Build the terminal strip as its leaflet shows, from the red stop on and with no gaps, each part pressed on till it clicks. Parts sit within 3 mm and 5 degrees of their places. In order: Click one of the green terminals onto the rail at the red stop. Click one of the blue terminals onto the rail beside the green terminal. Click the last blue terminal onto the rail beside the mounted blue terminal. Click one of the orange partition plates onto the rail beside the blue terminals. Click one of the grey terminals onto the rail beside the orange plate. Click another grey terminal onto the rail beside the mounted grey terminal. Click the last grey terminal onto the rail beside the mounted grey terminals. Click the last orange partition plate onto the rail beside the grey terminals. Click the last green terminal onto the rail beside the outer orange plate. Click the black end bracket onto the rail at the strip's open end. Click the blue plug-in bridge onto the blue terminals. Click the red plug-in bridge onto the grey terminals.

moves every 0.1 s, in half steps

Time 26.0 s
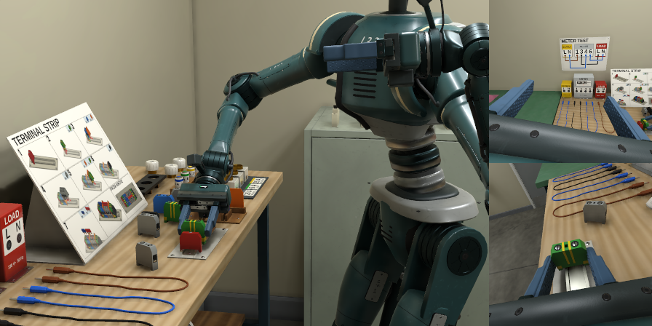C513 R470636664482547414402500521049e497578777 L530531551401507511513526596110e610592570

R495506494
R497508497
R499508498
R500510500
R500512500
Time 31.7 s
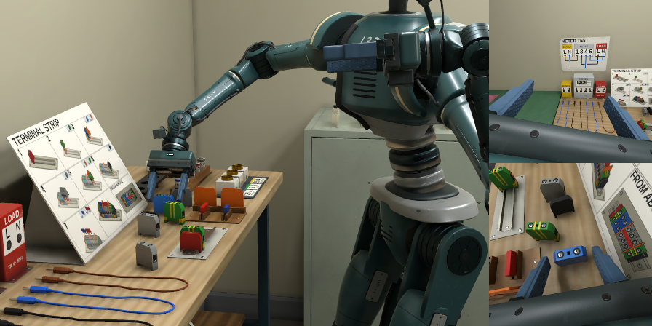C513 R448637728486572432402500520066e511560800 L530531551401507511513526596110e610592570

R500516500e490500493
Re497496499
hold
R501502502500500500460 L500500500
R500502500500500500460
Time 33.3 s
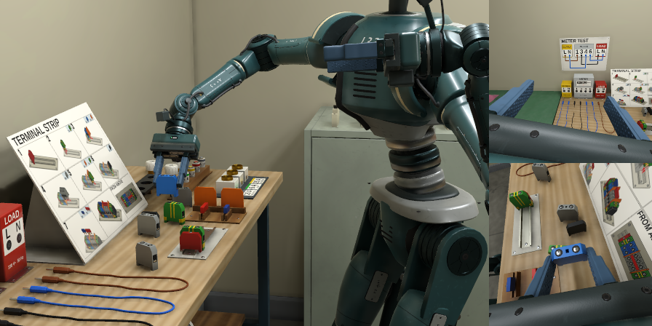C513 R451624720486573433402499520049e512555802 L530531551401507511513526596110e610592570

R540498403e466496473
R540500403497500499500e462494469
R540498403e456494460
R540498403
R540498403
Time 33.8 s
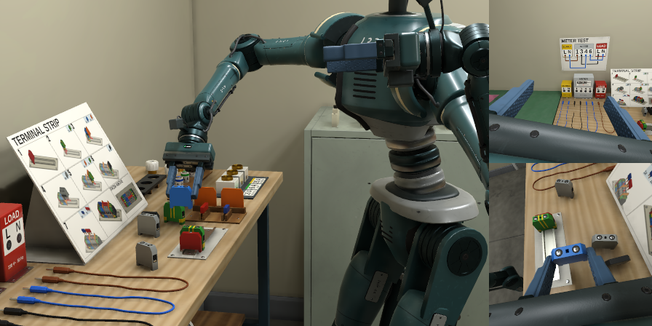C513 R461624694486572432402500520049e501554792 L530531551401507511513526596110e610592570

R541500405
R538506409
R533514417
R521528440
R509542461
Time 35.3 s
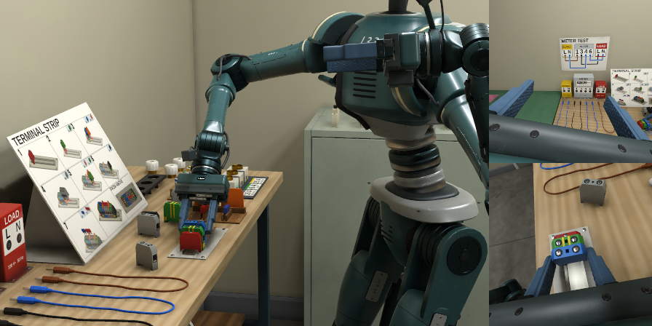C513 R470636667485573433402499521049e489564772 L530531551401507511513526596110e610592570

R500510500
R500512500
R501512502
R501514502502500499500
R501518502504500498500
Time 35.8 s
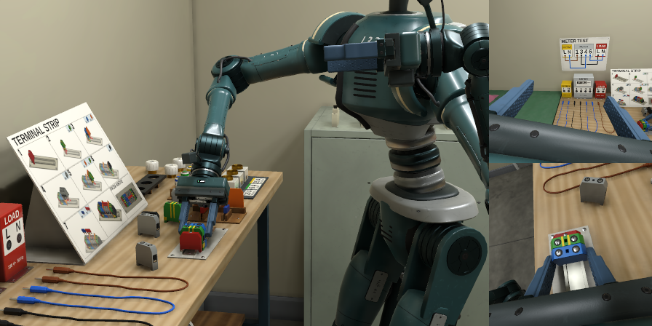C513 R470637667485572432402499520049e489566771 L531531551401507511513526596110e610592570

R501524502
R501528502
R501534502507500497500
R501536502
R501542502
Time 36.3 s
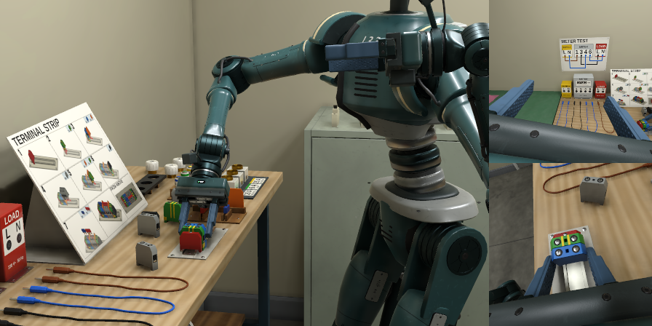C513 R470638667485572432402499520049e489566771 L531531551401507511513526596110e610592570

R501546502
R497502499500500500500
R497502499502500499500
hold
hold
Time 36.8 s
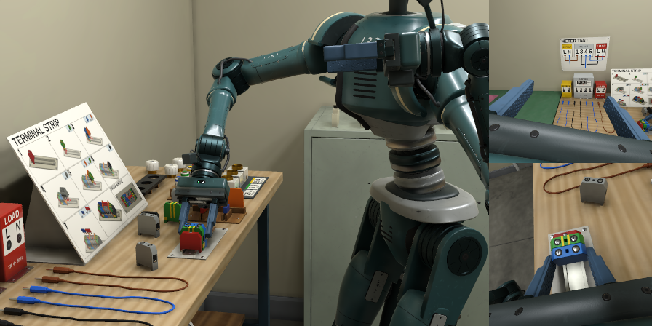C513 R470638667485571432402499520049e490567772 L530531551401507511513526596110e610592570

hold
hold
R500500500500500500500
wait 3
R499500498500500500510
R499500498500500500508
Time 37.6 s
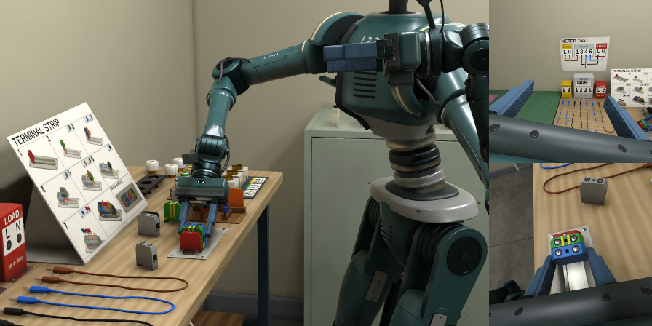C513 R470638667485571432402499520053e490567772 L530531551401507511513526596110e610592570

R500502500
hold
R501496502
R499474503502500499500
R498446505
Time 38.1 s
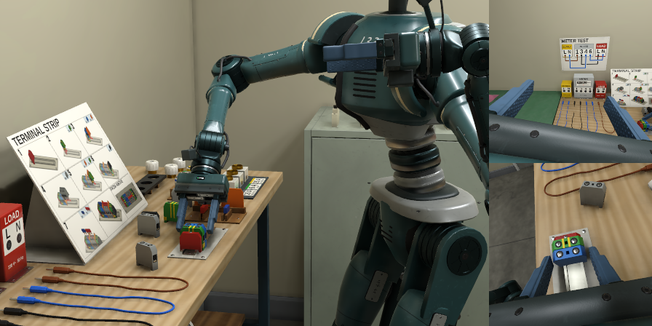C513 R470634667485572432402499521057e490565772 L530531551401507511513526596110e610592570

R497422512500502500500
R490414526500506500479
R472436554500516500500e522460549
R455466581500526500500e537474563
R446486594500530500500e544486564
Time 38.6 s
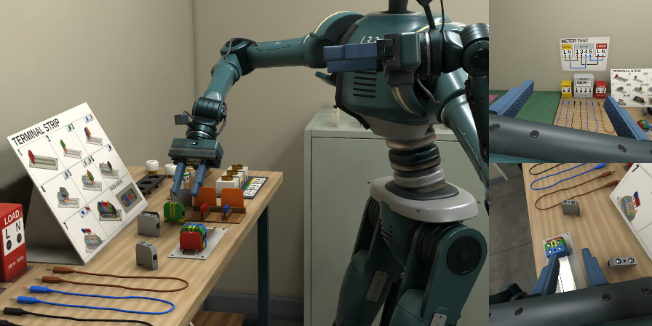C513 R462618681475572435406499534036e494555784 L530531551401507511513526596110e610592570

R443494598498532501500e547490560
R442498596498532501500
R443498598501532502500
R441498599501534502500 L500500500
R441498599498534501500
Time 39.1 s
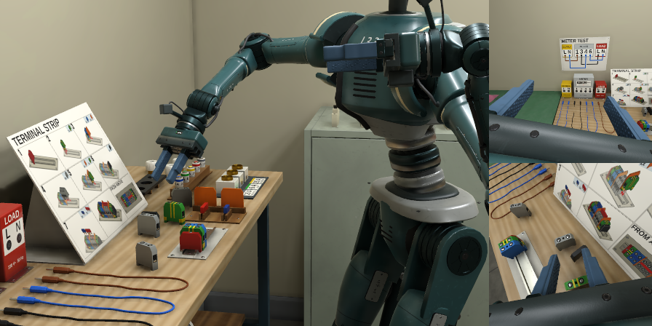C513 R447617708456571445421498561036e507553798 L530531551401507511513526596110e610592570

R442498600498532501500
R442496600500532500500
R444496600501532502500
R444496600501532502500
R444498600500534500500e516490512
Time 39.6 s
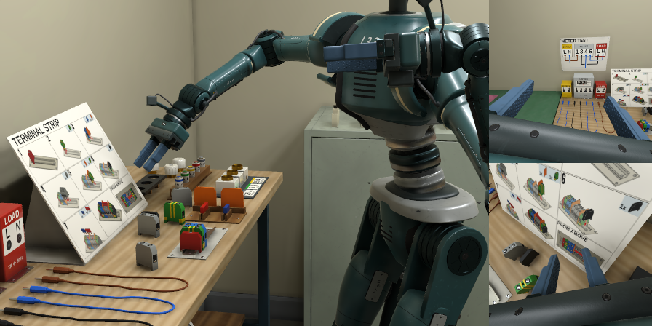C513 R434616732442570458440498580036e516552805 L530531551401507511513526596110e610592570

R444498600498534501500
R444498600499532503500
R444500601501532502500
R444502601500534500500
R446504601500534500500
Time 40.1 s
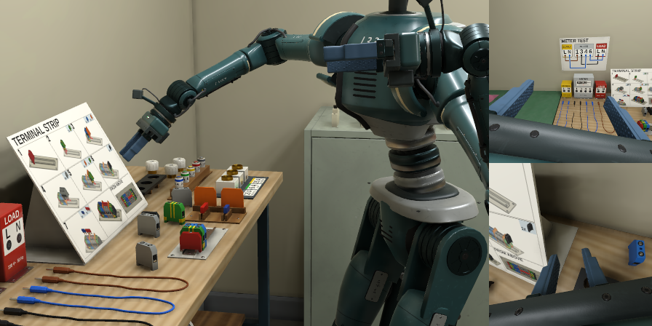C513 R417616762431569479470499595036e518551806 L530531551401507511513526596110e610592570

R446510601501532502500
R446516601499532503500
R449526597498532501500e477506484
R454532588500528500500e471504478
R466532566501522502500
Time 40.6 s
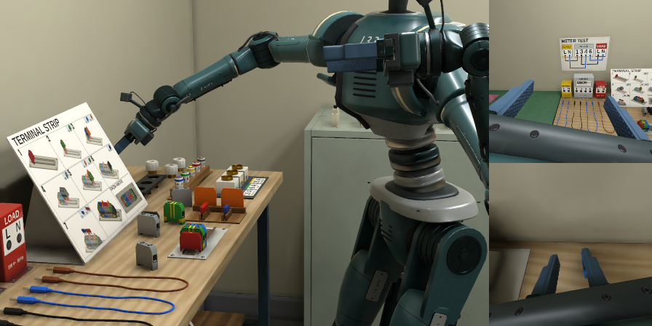C513 R405622788427569499498499600036e513553803 L530531551401507511513526596110e610592570

R477528543501514502500
R490518522
R496506506500502500500
hold
hold
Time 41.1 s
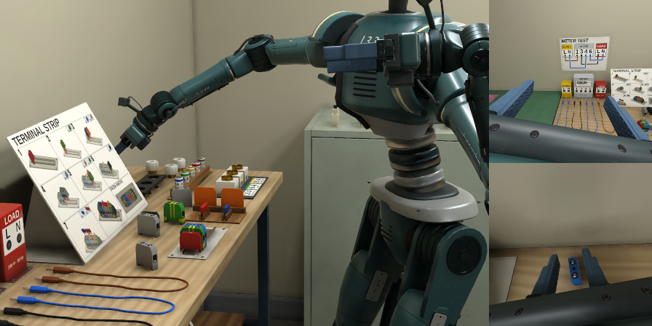C513 R403625792427568502502499600036e510555801 L530531551401507511513526596110e610592570

hold
R502502499
R504516498
R508530499
R506540499499500498500
R504544500
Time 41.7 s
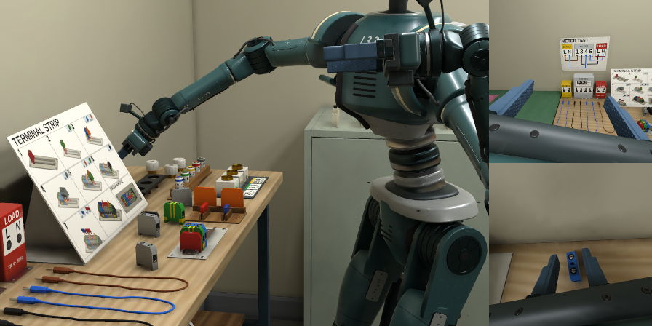C513 R404630791427568502502500600036e509557800 L530531551401507511513526596110e610592570

R503542501
R500534500
R500518500
hold
hold
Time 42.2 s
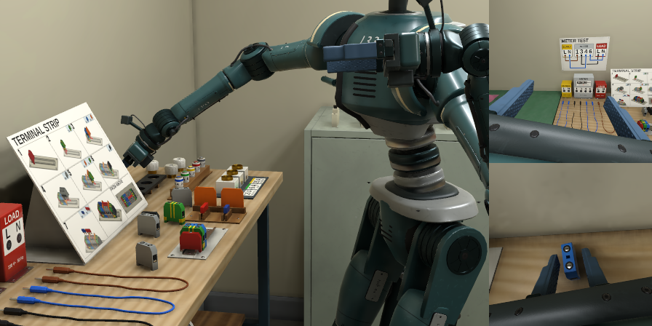C513 R404637791427569502502500600036e508560798 L530531551401507511513526596110e610592570

R500500500500500500464
hold
hold
hold
hold
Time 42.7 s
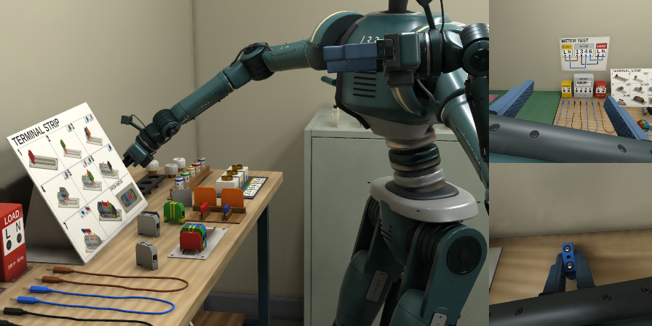C513 R404637791427569502502500600015e508560798 L530531551401507511513526596110e610592570

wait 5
R500496500
R500476500
R501452497
R509428491
R520418482500496500500
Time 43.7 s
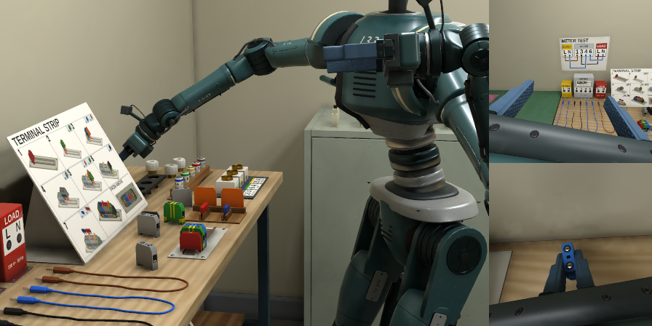C513 R405628790427569502502500600014e511556801 L530531551401507511513526596110e610592570

R547440464500492500500
R571474444500488500500
R583494435498486501500
R583500430498484501500
R577502422500480500500
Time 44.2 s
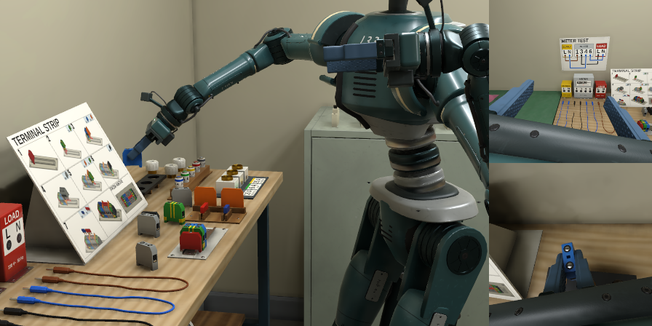C513 R422620777427568494492500600014e524551810 L530531551401507511513526596110e610592570

R566502412500478500500
R554502404499476498500
R540502397499472498500
R526502392500468500500
R517500392498468501500e461508482
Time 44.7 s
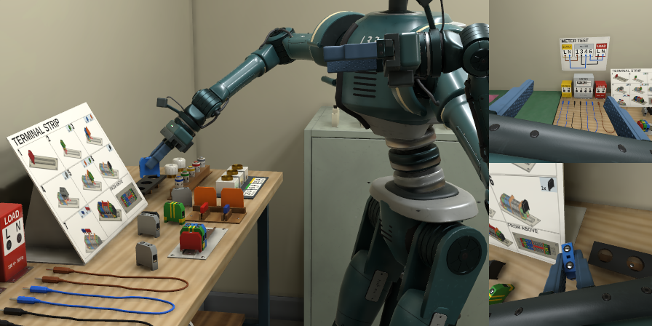C513 R435620750431569477468500595014e524552809 L530531551401507511513526596110e610592570

R510500390498468501500
R504498391500468500500
R500502391499468498500
R495500391500468500500
R493500391500466500500
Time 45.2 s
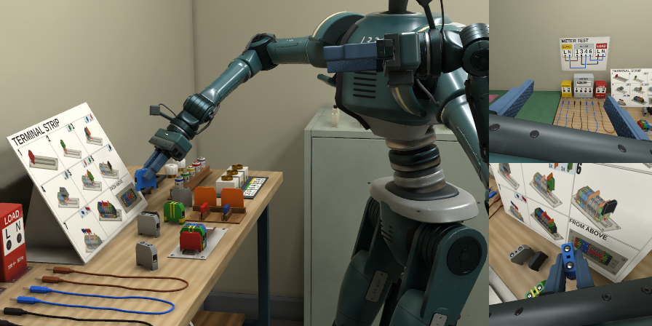C513 R435620721441569458442500581014e510555800 L530531551401507511513526596110e610592570

R493500391500466500500e437498443
R494500393498468501500e437490436
R494498393498468501500e442490434
R494500393500468500500e442486425
R494500393500468500500e446484419
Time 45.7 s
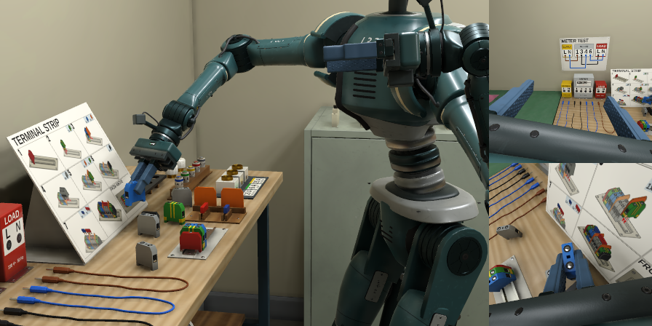C513 R433620691457568441419500559014e493553783 L530531551401507511513526596110e610592570

R493500396500468500500e454498417
R491500397500468500500e464516420
R493502396501466502500e470532417
R494502398501468502500e479544419
R495510410500472500500e487550421
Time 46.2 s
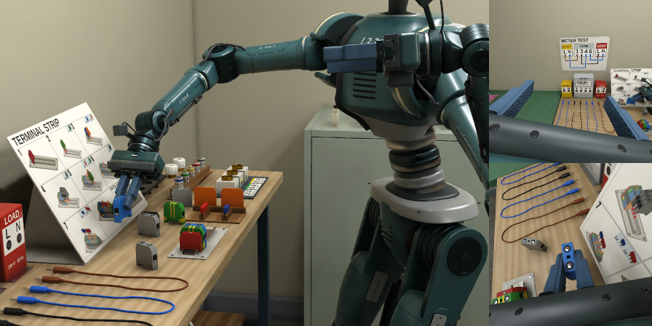C513 R431621663477569431405500532014e483558760 L530532551401507511513525596110e610592570

R497524429498478501500
R498542457498486501500
R498552481
R500552496501498502500
R500544500
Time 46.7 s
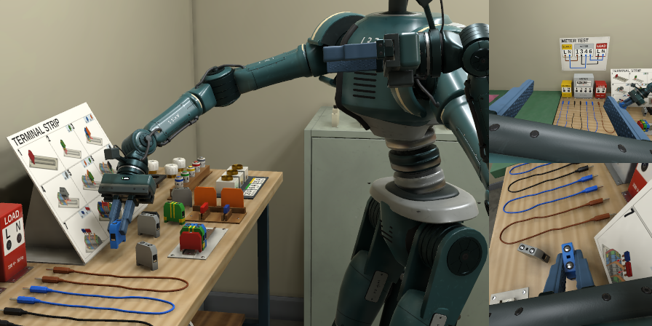C513 R431631652485568429402501521014e484570747 L530531551401507511513526596110e610592570

R498528501
hold
hold
hold
hold
R500506500
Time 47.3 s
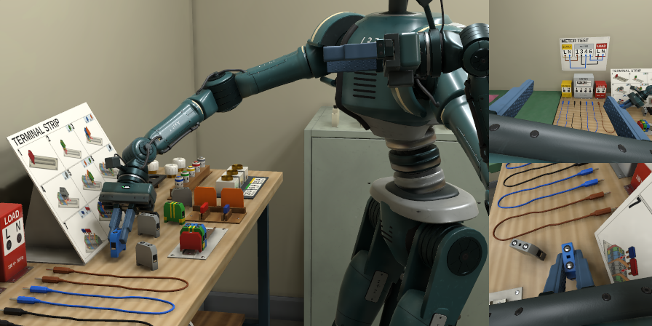C513 R431635652485569429402500521014e484572746 L530531551401507511513526596110e610592570

R500514500
R502516499
R500512500
R501508502
R501508502500500500513
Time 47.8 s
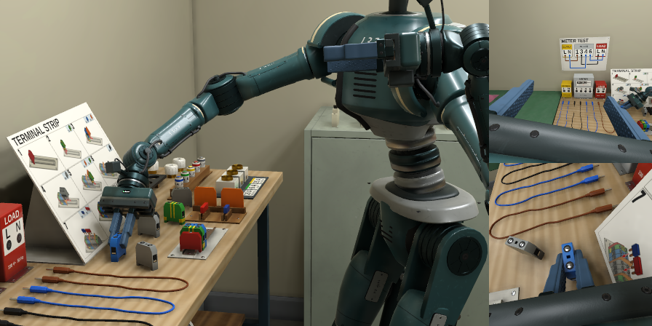C513 R431637652485568429402500521014e485574745 L530531551401507511513526596110e610592570

hold
hold
hold
R500496500
R500474500
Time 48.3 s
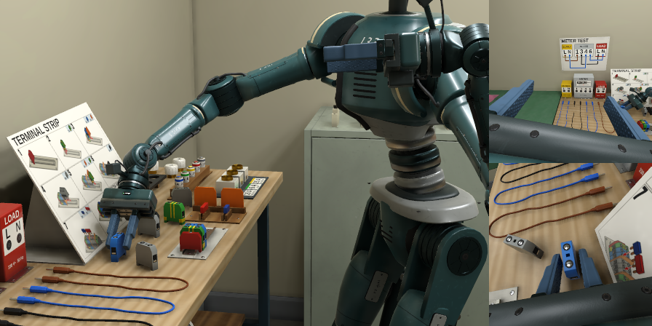C513 R431638652485568429402500521027e485574745 L530531551401507511513526596110e610592570

R500452500500502500539
R498446501501512497500
R499454498503524497500
R499472498503532497500
R501488497500534496500
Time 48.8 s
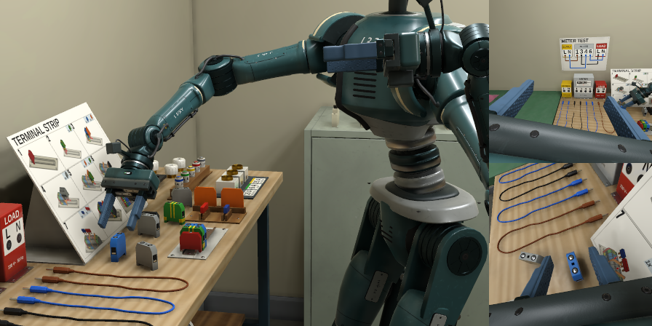C513 R430627652475570433407501536060e482561748 L530531551401507511513526596110e610592570

R502498499500532496500
R502498499502530495500e494458476
R500498500502532495500
R498498501502536495500
R498498501503538497500
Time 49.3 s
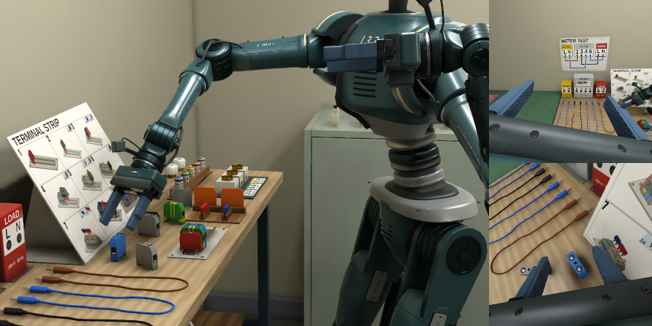C513 R430626652460571443419503559066e480553744 L530531551401507511513526596110e610592570

R496496500503538497500
R497498499501538497500
R500500500503538497500
R501500502503538497500e499498468
R499500503503538497500
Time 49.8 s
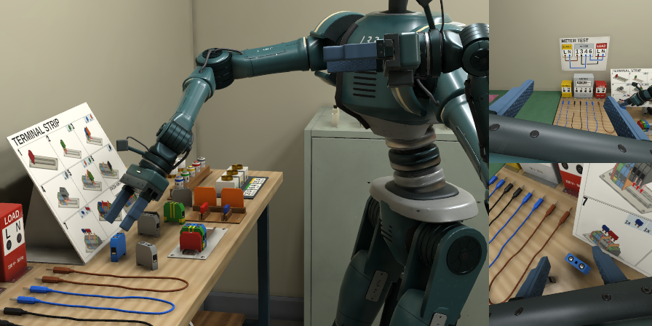C513 R430626652444574463448503585066e481557740 L530531551401507511513526596110e610592570

R501500502503538497500
R501500502502538495500e503502462
R502500504503536497500
R502500504503536497500
R503502503503538497500
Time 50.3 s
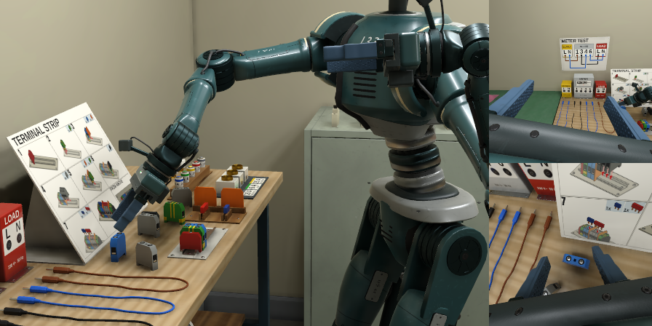C513 R431625653437577486480502598066e481557730 L530531551401507511513526596110e610592570

R503502503503538497500
R503502503503536497500
R503502503503536497500
R503500501503532497500
R503500501501524497500
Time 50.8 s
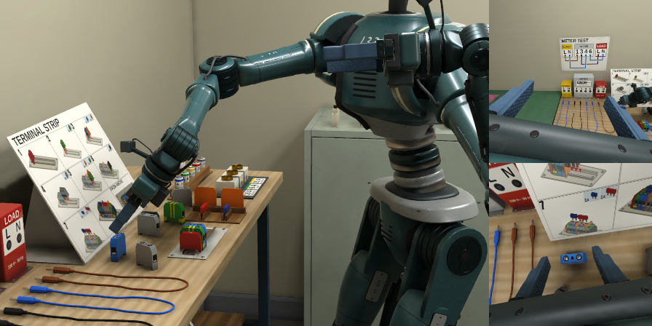C513 R432626654438578507511501599066e484560718 L530531551401507511513526596110e610592570

R503500501502516499500
hold
hold
hold
hold
R498516501
